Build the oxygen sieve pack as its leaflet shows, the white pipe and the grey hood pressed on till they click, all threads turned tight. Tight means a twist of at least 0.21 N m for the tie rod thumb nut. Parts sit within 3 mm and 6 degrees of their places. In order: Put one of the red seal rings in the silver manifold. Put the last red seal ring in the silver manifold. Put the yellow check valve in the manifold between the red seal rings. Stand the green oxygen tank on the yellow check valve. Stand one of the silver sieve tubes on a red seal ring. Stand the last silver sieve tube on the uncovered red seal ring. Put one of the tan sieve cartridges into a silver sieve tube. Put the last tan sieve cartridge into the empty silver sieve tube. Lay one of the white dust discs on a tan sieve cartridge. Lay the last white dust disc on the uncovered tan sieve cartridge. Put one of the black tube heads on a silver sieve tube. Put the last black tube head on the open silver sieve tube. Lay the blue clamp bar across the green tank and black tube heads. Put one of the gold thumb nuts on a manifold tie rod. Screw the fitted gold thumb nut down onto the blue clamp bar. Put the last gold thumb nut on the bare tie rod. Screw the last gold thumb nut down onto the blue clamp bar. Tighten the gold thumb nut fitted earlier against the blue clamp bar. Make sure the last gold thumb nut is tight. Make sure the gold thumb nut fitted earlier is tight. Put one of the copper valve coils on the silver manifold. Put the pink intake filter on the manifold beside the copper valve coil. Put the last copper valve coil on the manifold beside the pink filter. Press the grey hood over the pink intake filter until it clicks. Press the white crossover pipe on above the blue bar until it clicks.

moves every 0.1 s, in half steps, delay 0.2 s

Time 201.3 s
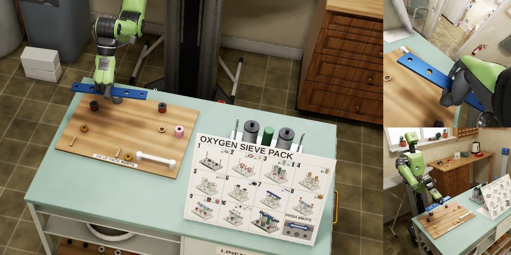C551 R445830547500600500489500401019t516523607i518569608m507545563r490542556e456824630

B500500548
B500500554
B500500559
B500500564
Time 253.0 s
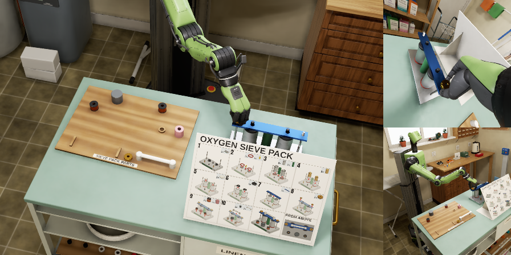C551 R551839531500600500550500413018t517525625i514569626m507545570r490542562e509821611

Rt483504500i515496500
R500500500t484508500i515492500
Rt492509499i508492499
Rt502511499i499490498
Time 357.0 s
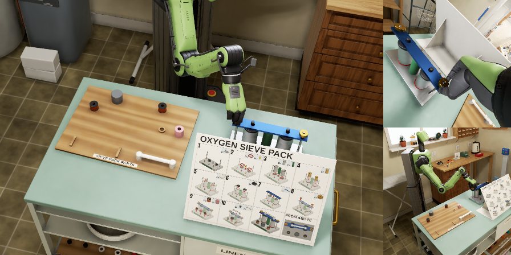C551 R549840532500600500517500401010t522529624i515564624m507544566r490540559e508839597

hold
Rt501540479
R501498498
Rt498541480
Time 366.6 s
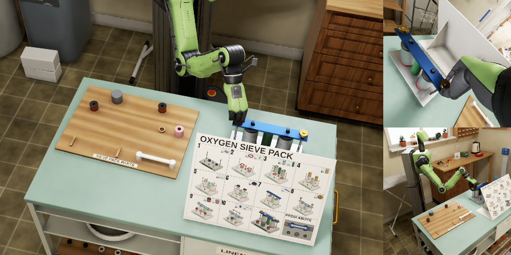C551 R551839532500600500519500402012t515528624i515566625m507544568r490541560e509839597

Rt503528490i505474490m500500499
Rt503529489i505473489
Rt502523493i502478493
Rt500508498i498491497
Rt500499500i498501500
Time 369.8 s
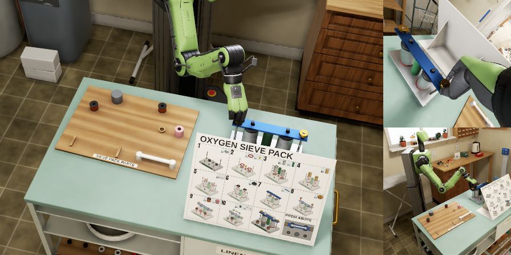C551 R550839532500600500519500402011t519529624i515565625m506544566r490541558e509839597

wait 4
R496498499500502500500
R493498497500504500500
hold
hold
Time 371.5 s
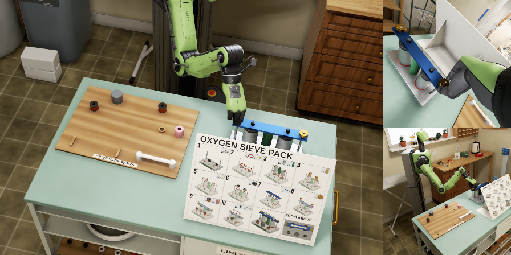C551 R549839532500600500517500401010t525529624i515565625m506544566r490541558e508839597

Rt500521493i504478492
R499498497500500500500t501500500i500499500
Rt500499500i500502500
Rt499498500i500503500
Rt499498499i500504500
Rt497492499i500507500m500500502r500500502
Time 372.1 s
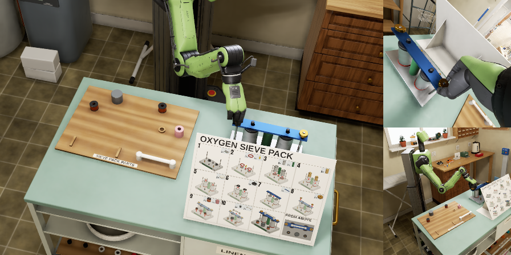C551 R549839531500600500517500401015t526526624i515567625m506544566r490541558e508839597

Rt492492500i500505500m500500505r500500505
Rt492496500m500500506r500499506
Rt494500501m500500505r500500505
Rm500500502
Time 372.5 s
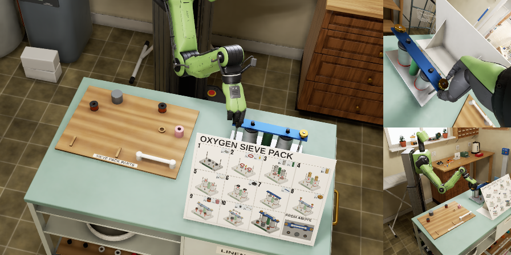C551 R549839531500600500517500401025t519518624i515573625m506543570r490540563e508839597

Rt498501500m500500502
Rm500500502r500500501
hold
R504500501
R508502501500496500500
R508502501
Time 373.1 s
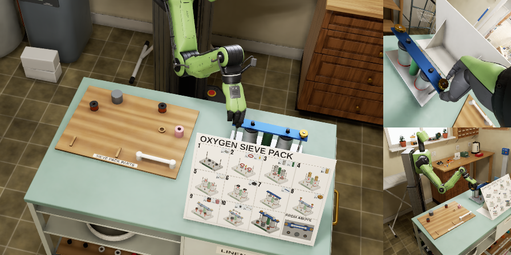C551 R549839531500600500517500401024t515520624i515573625m506543574r490540566e508839597

R506500500
hold
hold
hold
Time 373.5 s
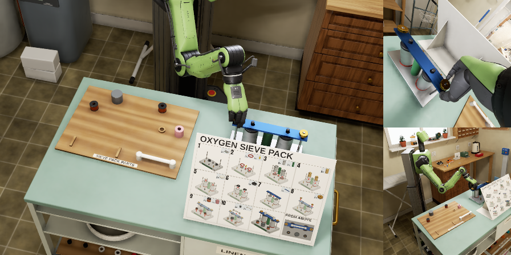C551 R550839531500600500519500402024t515520624i515573625m506543574r490540566e509839597

Rt500508500i500493500
Rt500511500i500489500
Rt500511500i500489500
Rt501505499i501495499m500500499r500500499
Rt500506498i501495498m500500498r500500498
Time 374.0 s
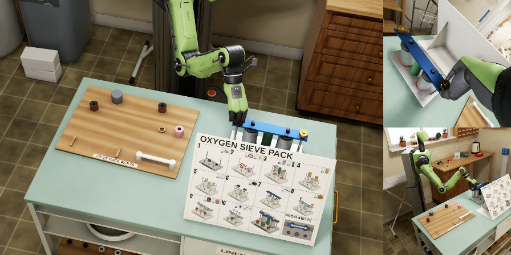C551 R551839531500600500519500402014t515526625i515567626m506543574r490540566e509839597

Rt501512497i502488497m500500497r500500497
Rt501514497
Rt501515497i501487497m500500498
Rt501515496i502486496r500501499
Rt501516496i502485496m500500498r500501499
Rt502517495i503484495
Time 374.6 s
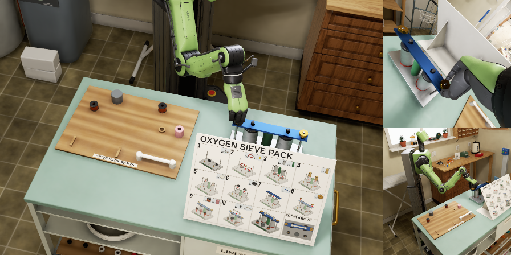C551 R550839531500600500519500402013t515527624i515566625m506543569r490541562e509839597

Rt502518495i503482495r500500499
Rt502519494i503482494
Rt502520494i502480494r500500499
Rt502522494i502479493m500500499
hold
Rt503524492i504478492r500500499
Rt503525491i504477491m500501499
Rt503526491i504476491
Ri504475490r500500499
Rt501514496i502487496
Rt501500500i501500500r500500501
Rt500499500i500502500m500499501r500500501
Rt500498500i500502500
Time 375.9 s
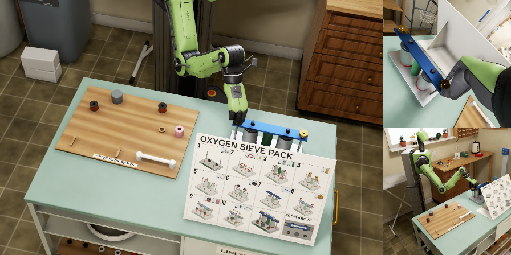C551 R550839531500600500519500402015t515526625i515567626m506544567r490541560e509839597

Rt500497500i500503500
Rt500493500i500507500m500500501r500500501
Ri500505500m500500502r500499503
Rt501497500i500503500m500500504r500499504
Rm500500504r500499504
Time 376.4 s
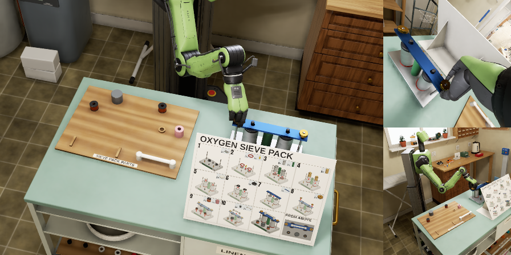C551 R551839531500600500519500402024t514520625i515573626m507543569r490541562e509839597

Rm500500503
Rm500500502
hold
hold
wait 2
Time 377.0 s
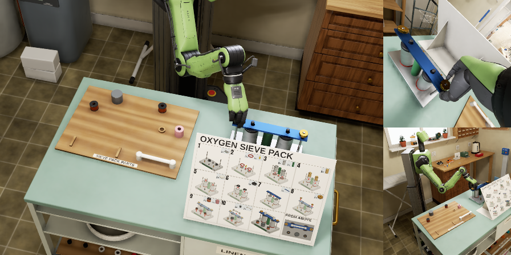C551 R551839531500600500519500402024t515519625i515574626m507543574r490540566e509839597

R501500503
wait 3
Rt500509500i500491500
Rt500513500i501487500
Rt500505499i501495499
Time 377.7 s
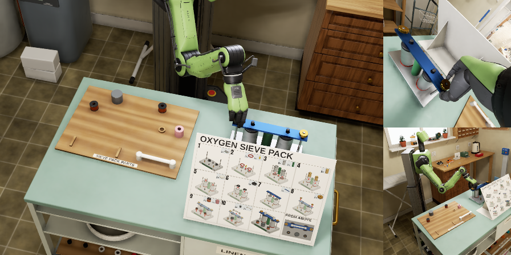C551 R551839532501600500519500402021t515521625i515572626m507543574r490540566e509839597

Rt501518494i502483494m500500498r500501498
Rt503532488i505469487m500500497r500500497
Rt505540482i507463482m500500497r500500497
Rt505542479i508460478m500500497r500500497
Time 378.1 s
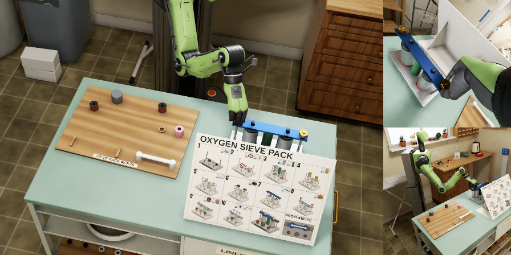C551 R550840532501600500519500402013t515527624i515566625m507543572r490540564e509839597

Rt505543478m500500497r500500497
R502498501m500500497r500500497
Rm500500497r500501497
hold
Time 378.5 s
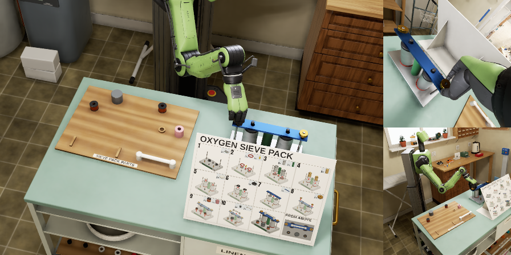C551 R550840532501600500518500402012t515528624i515566625m507543568r490540560e509839597

Rt505541479m500500497r500501498
Rt508540480i508460479r500501498
hold
Rt509540480
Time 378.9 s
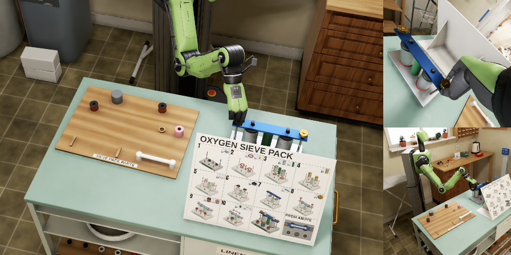C551 R550840532501600500518500402012t516528624i515566625m507543565r490542557e509840597

R504498500500498500500
hold
hold
hold
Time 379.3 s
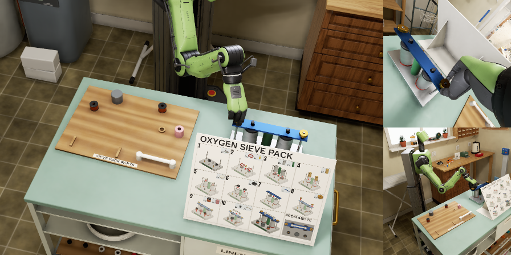C551 R550840532500600500519500402012t517528624i515566625m507543564r490542556e509839597

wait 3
R503498499500502500500
R500498500
R500498500
Ri508461479
hold
Rt506540480
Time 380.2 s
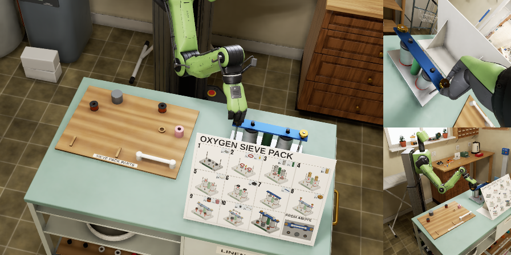C551 R550840532500600500519500402012t518528624i515566625m507543564r490542556e508839597

hold
hold
R502500501
hold
Rt505540480
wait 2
Rt507540480
Rt509539480
Rt510539480
hold
Rt511539480
Rt512539480
hold
Rt508539480
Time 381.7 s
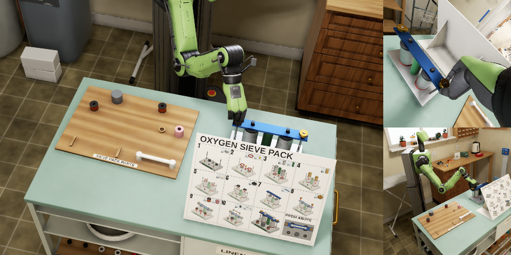C551 R549840532500600500519500402011t520528624i515565625m507543564r490542556e508839597

R506500500500500500500t503538481
Rt497538481
Rt495538481
Rt493538481i507463480
Rt497531487i506471487
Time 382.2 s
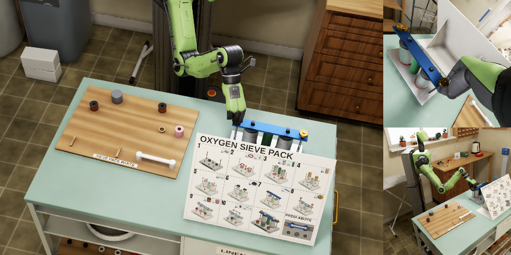C551 R549840532500600500519500402010t526529623i515564624m507543564r490542556e508840597

Rt498511497i502489497
Rt501499500i500501500
R506498500t502498500i500502500
Rt502498500i500503500
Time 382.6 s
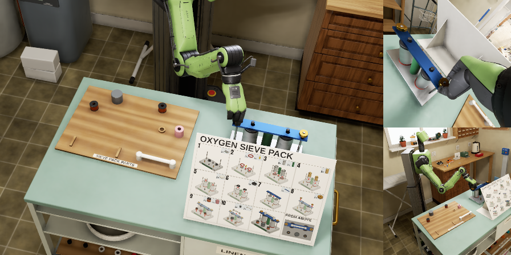C551 R549840532500600500518500402011t524528624i515565625m507543564r490542556e508839597

Rt501497500i500503500
Rt495492500i500507500m500500504r500499504
Rt493494500m500500506r500498506
Rt492496500i500502500m500500506r500498506
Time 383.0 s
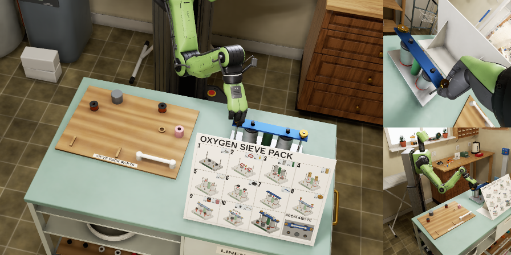C551 R550839532500600500519500402017t525525624i515570625m507543565r490542556e509839597

Rm499500505r500499505
Rt497500500m499500504r500500504
hold
hold
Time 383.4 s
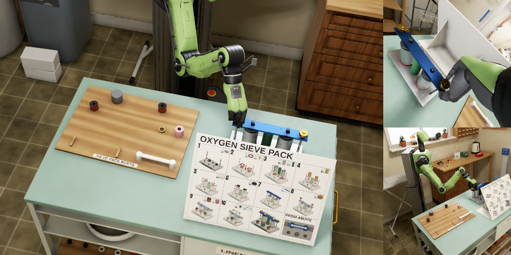C551 R550840532500600500519500402024t517519624i515574625m506543572r490540564e509839597

R503498499t499503500i500498500
R504498500500498500500t500515498i502486498m500501499r500500498
R504498500t500505500i501496500m500501500r499500500
Rt501516496i502484496m500500498r500500498
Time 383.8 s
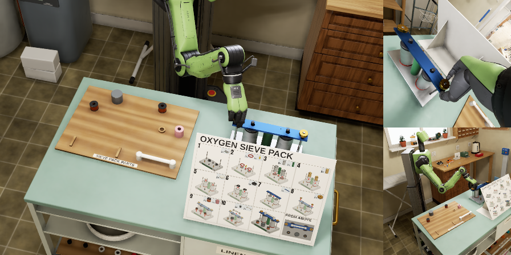C551 R550839531500600500519500402017t515524624i515570625m506543573r490540565e509839597

Rt500495501i499505501m500500501r500500501
Rt500494501i499506501
Rt500493501i499507501
Rt500497500i499503500m500500501
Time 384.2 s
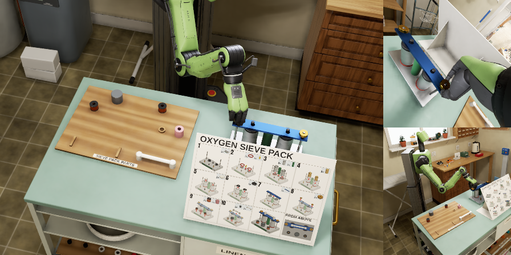C551 R550839531500600500520500402019t515523624i515570625m506543573r490540565e509839597

Rt500501500i499500500
R502500501i500499500
Rt500501500
Ri500499500
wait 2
Rt500505500i500495500
hold
Rt500505500i500495500
